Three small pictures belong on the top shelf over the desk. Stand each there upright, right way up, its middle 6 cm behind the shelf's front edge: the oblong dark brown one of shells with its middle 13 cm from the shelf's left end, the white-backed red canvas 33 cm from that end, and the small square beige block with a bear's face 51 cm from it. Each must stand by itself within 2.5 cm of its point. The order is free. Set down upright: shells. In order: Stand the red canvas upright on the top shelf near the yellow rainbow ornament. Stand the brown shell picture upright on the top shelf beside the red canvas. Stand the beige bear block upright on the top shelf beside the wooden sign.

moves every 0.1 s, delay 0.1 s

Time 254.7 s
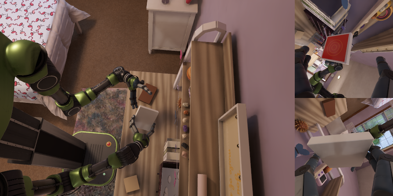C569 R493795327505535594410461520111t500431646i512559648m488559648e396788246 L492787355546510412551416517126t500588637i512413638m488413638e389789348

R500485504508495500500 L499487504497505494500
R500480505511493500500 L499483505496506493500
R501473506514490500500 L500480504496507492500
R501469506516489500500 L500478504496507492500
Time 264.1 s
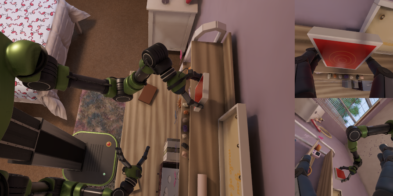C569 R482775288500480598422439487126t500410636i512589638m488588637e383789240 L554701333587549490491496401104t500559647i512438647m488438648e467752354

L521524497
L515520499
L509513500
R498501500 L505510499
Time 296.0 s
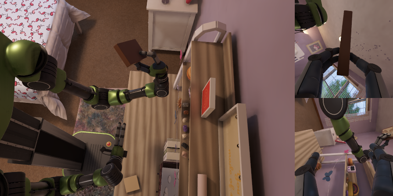C569 R467773310513510599507401509126t500428646i512571647m488571647e384789241 L490701375430433524571434523016t500517644i512484647m488484646e435778353

R493532478486503493500 L515499494480512503500t500478490i500521490
R494533478486503493500 L515498494480511502500
R494533478485503494500 L515498494480511502500
R495533478485503494500 L516497495480511502500
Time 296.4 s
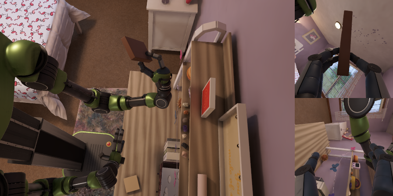C569 R465785302519524595498403525126t500428646i512571647m488571647e376789239 L496701374437440550577443528016t500517644i512484646m488484646e437777347

R495533478485502494500 L516497496480511501500
R495533478486502495500 L516497497480511501500
R495532477486502495500 L517497497480510501500
R495532477486502496500 L518497498479510501500
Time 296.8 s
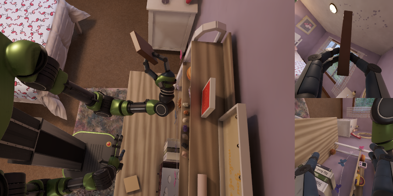C569 R464797294524539589492410542126t500428646i512571647m488571647e368788238 L503700373446454571582451530016t500517644i512484646m488484646e442774342

R495532477485502496500 L518497499479510501500
R496532477485501496500 L519497499479510501500
R496532477486501496500 L519497499479510501500
R497531476486501497500 L520497500479510501500
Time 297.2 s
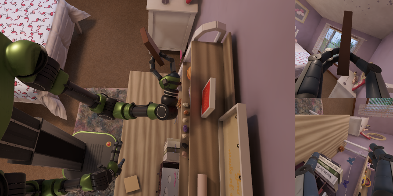C569 R463808285528553580488419557126t500428646i512571647m488571647e362786237 L510699373456474586586460532016t500517644i512484646m488484646e449769337

R497531476486502497500 L521497500479510501500
R497531476485502497500 L522497500479510501500
R496531476485501497500 L523497500479510502500
R496531476485501497500 L523497500479510502500
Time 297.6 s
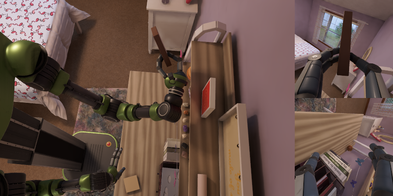C569 R462819276531564570486430570126t500428646i512571647m488571647e358785236 L519699373467497594590469531016t500517644i512484646m488484646e456761333

R496530475486501497500 L524496500480510502500
R496531475485501497500 L525496500480511502500
R496530474485500497500 L525495500480511502500
R496530474485500498500 L525495500480511502500
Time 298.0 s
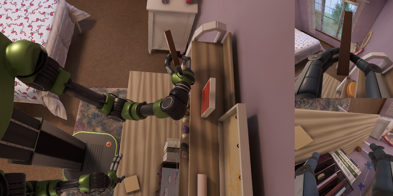C569 R462831267534574557484444582126t500428646i512571647m488571647e354784236 L528698373478521595594479526016t500517644i512484646m488484646e464752331

R496530473485500498500 L526495500480511502500
R496530473485500497500 L526495500480512503500
R495530473484499497500 L526494500480512503500
R495530473484499497500 L526494499480512503500
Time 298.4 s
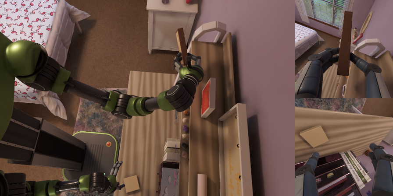C569 R461841257536583543483461590126t500428646i512571647m488571647e352783235 L538697373490543590598487517016t500517644i512484646m488484646e471742332

R495529473484498497500 L526495500480512503500
R495529473484498497500 L526497500480512504500
R495530473484497497500 L525500501480512504500
R495531474485497497500 L526505501480511504500
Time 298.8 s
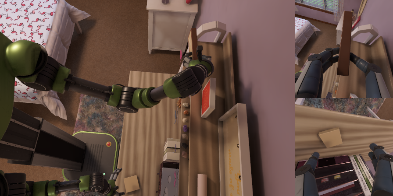C569 R459852247538588528479479596126t500428646i512571647m488571647e351783235 L549696372500564577600494505016t500517644i512484646m488484646e478730337

R496533477486497497500 L527510502481510504500
R500532484489497498500 L527517501485507503500
R504530491492498499500 L525523500491505502500
R506524497 L520523499
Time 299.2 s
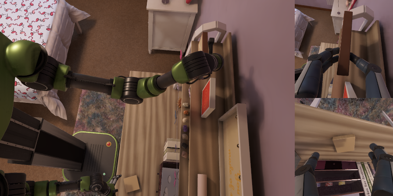C569 R459863238540590514475496597126t500428646i512571647m488571647e351783236 L559699372504579561600499494016t500517644i512484646m488484646e482721344

R505518500 L514519499498501500500
R504512501 L508513499
R502509501 L504509499
L501505500
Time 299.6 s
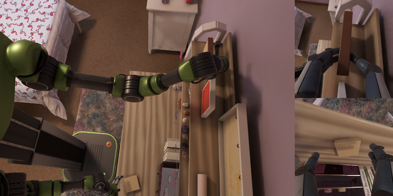C569 R461870237540591511474500597126t500428646i512571647m488571647e356785236 L565706372504582557600500492016t500517644i512484646m488484646e482721345

hold
R500501500
L499500500
hold
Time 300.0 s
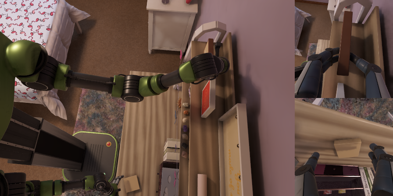C569 R461871238541591511474500597126t500428646i512571647m488571647e357785236 L566708372505582557600500492016t500517644i512484646m488484646e482721345

hold
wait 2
R499502501 L497499501
hold
hold
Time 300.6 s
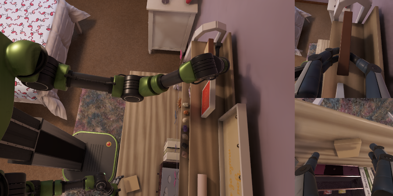C569 R461871238541591511474500597126t500428646i512571647m488571647e357785236 L566708372505582557600500492016t500517644i512484646m488484646e482721345

hold
hold
L498502499
L498504499
L498506500
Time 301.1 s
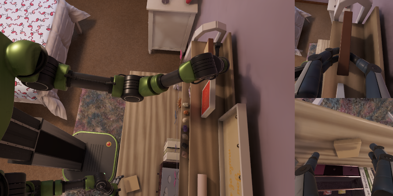C569 R461872238540591511474500597126t500428646i512571647m488571647e357785236 L566708372505582557600500492016t500517644i512484646m488484646e482721345

L499506500
L499506500t500479491i500521490m500521491
L498506500
L498507500
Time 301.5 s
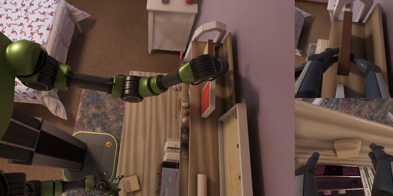C569 R461872238540591511474500597126t500428646i512571647m488571647e357785236 L566710372505582557600500492016t500517645i512484646m488484646e482723345

L498507500
L498506500
L498506500
L498506500
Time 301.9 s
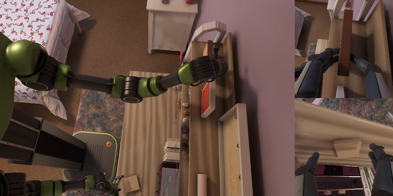C569 R461872238540591511474500597126t500428646i512571647m488571647e357785236 L566712372505582557600500492016t500517645i512485646m488484646e481725345

L498500500
hold
hold
hold
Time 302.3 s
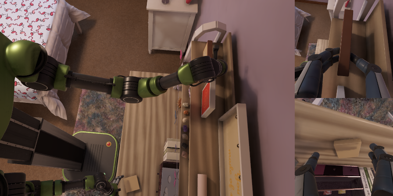C569 R461872238540591511474500597126t500428646i512571647m488571647e357785236 L566712372505582557600500492016t500517645i512485646m488484646e481725345

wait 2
Lt500483494i500516494m500515494
Lt500494498i500505498m500505498
L499499499t500501500i500499500m500499500
Lt500502500i500498500m500498500
L498498499t500503500i500497500m500497500
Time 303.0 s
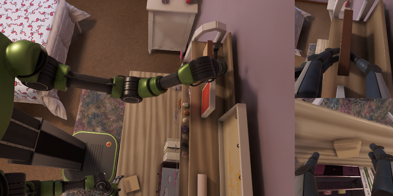C569 R461872238541591511474500597126t500428646i512571647m488571647e357785236 L566712372505582557600500492019t500519645i512483646m488483647e481725345

L498498499t500504500i500496500m500496500
L497495497t500512500i500488500m500488500
L497492494t500519500i500480500m500480500
L496485489t500525500i500475500m500475500
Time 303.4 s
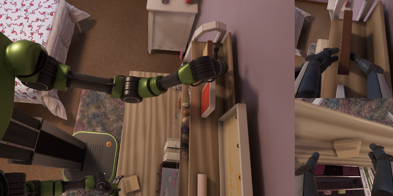C569 R461872238540591511474500597126t500428646i512571647m488571647e357785236 L566711372505582557600500492030t500525645i512478647m488478647e481724345

L494477483t500527500i500473500m500473500
L491465475500500499500t500525500i500474499m500473499
L487455468499500497500t500519500i500479499m500479499
L481455463496500491500t500512499i500486499m500487499
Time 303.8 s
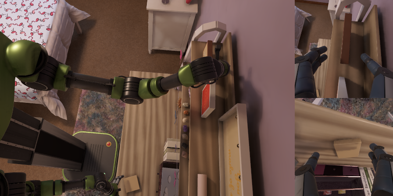C569 R461872238540591511474500597126t500428646i512571647m488571647e357785236 L565704366505582557600500492093t500556646i512447647m488446647e482719342

L475460462493501486500t500506500i500493500
L470473464491502482500
L469483468491502480500
L468495471491503480500
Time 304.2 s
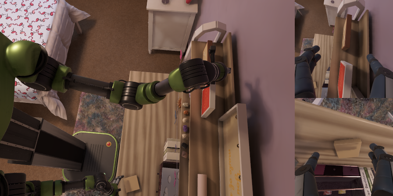C569 R461872238540591511474500597126t500428646i512571647m488571647e357785236 L558689353518584551598484491118t500568646i512433647m488434646e482717334

L469502472491504480500
L469509471491505480500
L469514469491506480500
L469519468491506480500
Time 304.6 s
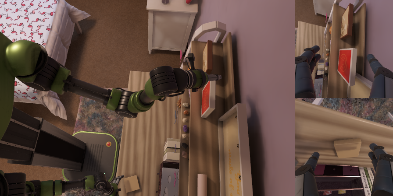C569 R461872238540591511474500597126t500428646i512571647m488571647e357785236 L548688342542581541590458490118t500568646i512433647m488433646e476731329

L469524467491506481500
L472530465491506481500
L475535464490507481500
L479541462490507481500
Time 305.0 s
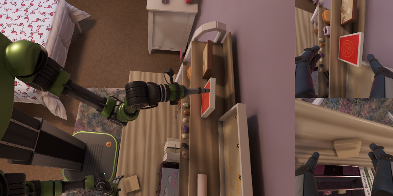C569 R461872238540591511474500597126t500428646i512571647m488571647e357785236 L538695329564572528576436489118t500568646i512433647m488433646e464750324

L482546462490507481500
L485551462490507482500
L487553464490508482500
L487551467491509484500
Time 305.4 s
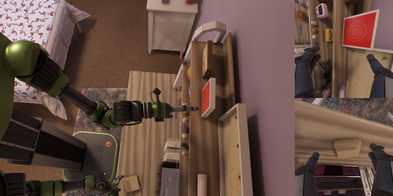C569 R461872238540591511474500597126t500428646i512571647m488571647e357785236 L532710315581557514558419492118t500568646i512433647m488433646e441771326

L486547472492510485500
L486540478493510488500
L486533484494510491500
L488524489495508493500
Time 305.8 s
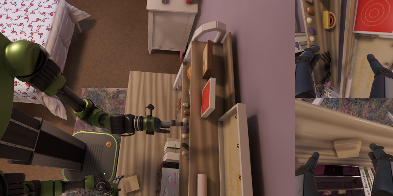C569 R461872238541591511474500597126t500428646i512571647m488571647e357785236 L528727303591542499542409495118t500568646i512433647m488433646e419784335

L490517493497506495500
L493510496
L496505498499502499500
hold
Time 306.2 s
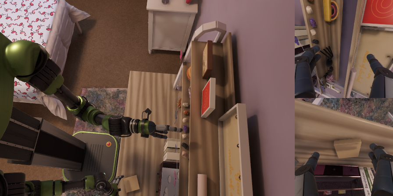C569 R461872238541591511474500597126t500428646i512571647m488571647e357785236 L525734300593535490535406496118t500568646i512433647m488433646e409787340

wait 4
L499501501
hold
hold
R501502504
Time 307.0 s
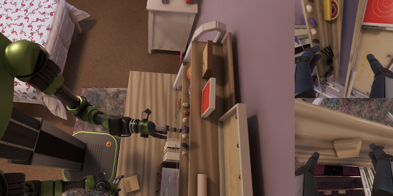C569 R461872238541591511474500597126t500428646i512571647m488571647e357785236 L524734300593535489535406497118t500568646i512433647m488433646e409787340

R503503509
R506506512
R508511513
R510517510
